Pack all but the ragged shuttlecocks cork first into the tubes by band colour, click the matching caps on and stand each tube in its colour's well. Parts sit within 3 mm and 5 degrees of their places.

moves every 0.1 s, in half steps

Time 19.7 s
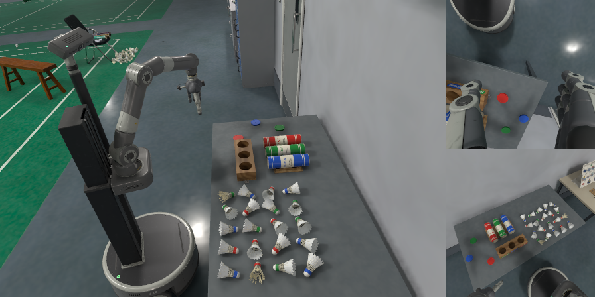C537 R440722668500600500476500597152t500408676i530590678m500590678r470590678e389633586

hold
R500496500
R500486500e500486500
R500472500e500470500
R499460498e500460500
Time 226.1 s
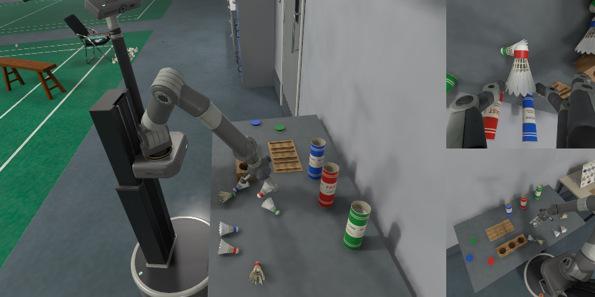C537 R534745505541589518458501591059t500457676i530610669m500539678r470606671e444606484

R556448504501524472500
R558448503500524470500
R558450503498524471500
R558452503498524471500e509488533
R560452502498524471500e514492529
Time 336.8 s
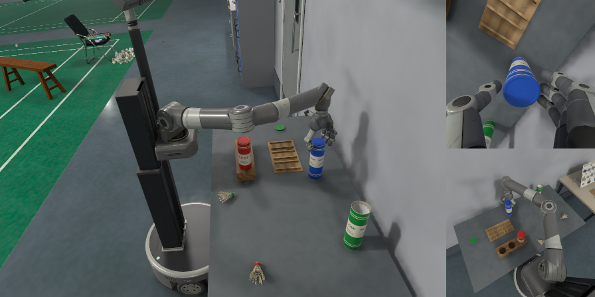C537 R600732555503600502588496548076t500449676i530548678m500548678r470548678e506665518

Ri500495500m500495500r500495500
Rt500505500i500495500m500495500r500495500
Rt500505500i500495500m500495500r500495500
Rt500501500i500495500m500499500r500495500
Ri500495500r500495500
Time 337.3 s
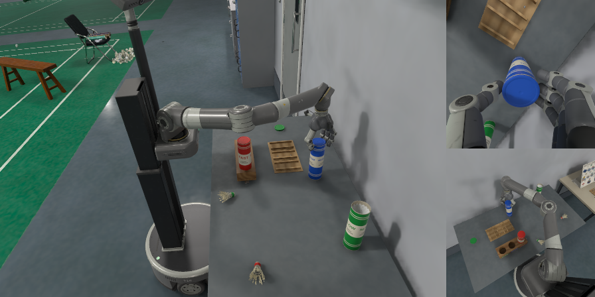C537 R600732555503600502588496548067t500454677i530540678m500544679r470540678e506665518

Ri500495500r500495500
Rt500500499i500495500r500495500
Ri500495500r500495500
Ri500495500r500495500
Ri500495500r500495500
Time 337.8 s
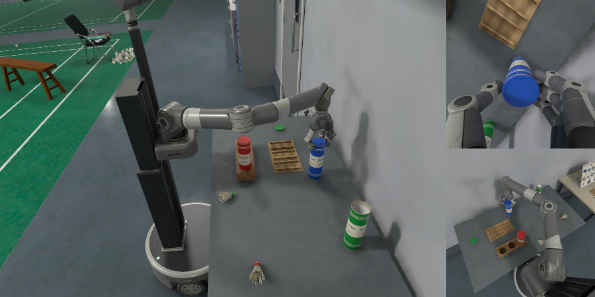C537 R600732555503600502588496548068t500453676i530533678m500544679r470533678e506665518

Ri500495500r500495500
Ri500500499r500495500
Ri500499500r500499500
Rt500508499i500496499m500496499r500497499
Rt500516498i500491498m500492498r500494498
Rt500521496i500489497m500489498r500490497
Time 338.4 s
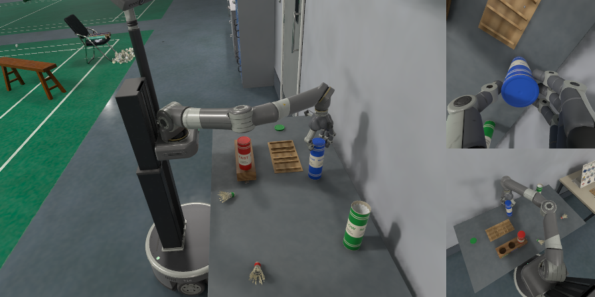C537 R600732555503600502588496548065t500454676i530531678m500542678r470529678e506665518

R498480501i500489497
R496446501500498500500t500521496i500488497m500489498r500489497
R478426510500494500500t500520496e487466492
R445430524500488500500
R419444535500486500500
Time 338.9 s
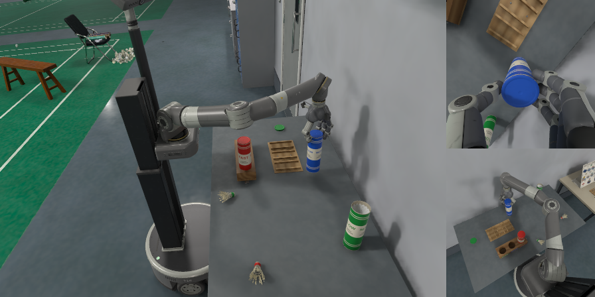C537 R594719557503600502585496552064t500455676i530530678m500542678r470529678e502658515

R408456539501484502500
R403466542501484502500
R401472543501486502500
R400476541501486504500e460470471
R399478544501484504500e464476475
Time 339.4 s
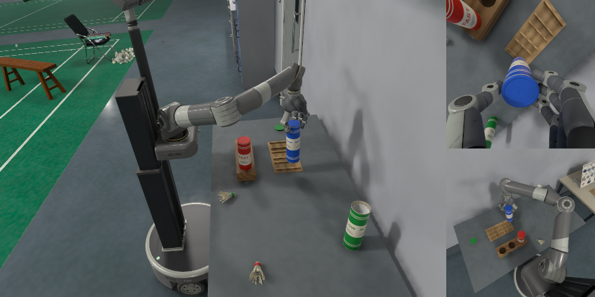C537 R568709568504600502577495564064t500455676i530530678m500542678r470529678e489647504

R401482543501484504500e465474478
R399484544501484504500e466472482
R399486544501484502500e469476485
R399490544501486502500e471478489
R397494544501486504500e474478492
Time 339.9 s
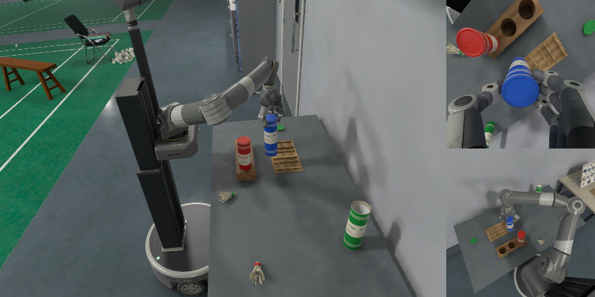C537 R540705580504600503567495574064t500455676i530530678m500542678r470529678e479640498

R397496544499484504500e479480495
R399502544501484504500e483486495
R401512543501484502500e490492497
R417526535501486502500
R448542522501490504500
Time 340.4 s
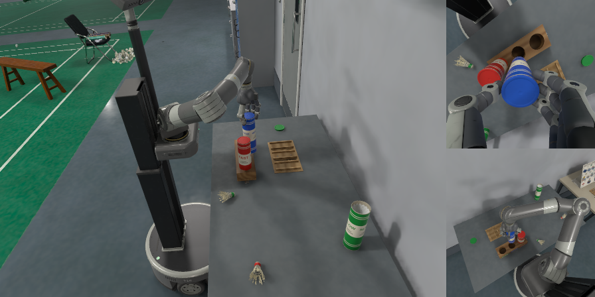C537 R514708591503600503555496583064t500455676i530530678m500542678r470529678e476636497

R477542512501492504500
R491526505
R494508502
hold
R500500500
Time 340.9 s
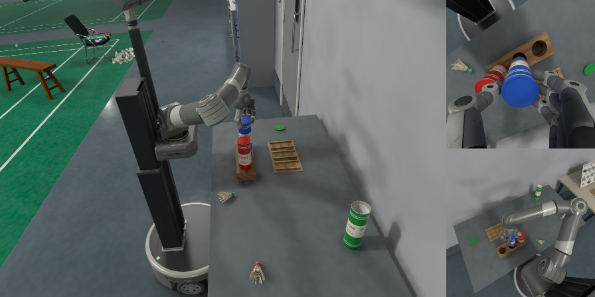C537 R510714593501600503552497585064t500455676i530530678m500542678r470529678e478640497

hold
hold
hold
R491502505
R484506510
